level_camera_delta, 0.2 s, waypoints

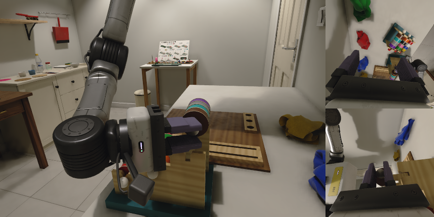R 40 157 299, 98 2 18, -1 100 -5, 20. L 138 -46 4, 0 100 0, -95 0 32, 94. Base. Camera 356, -2 35 94, 100 6 0

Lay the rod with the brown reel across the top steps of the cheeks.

R492508487505502499480 L500500500 B500500500
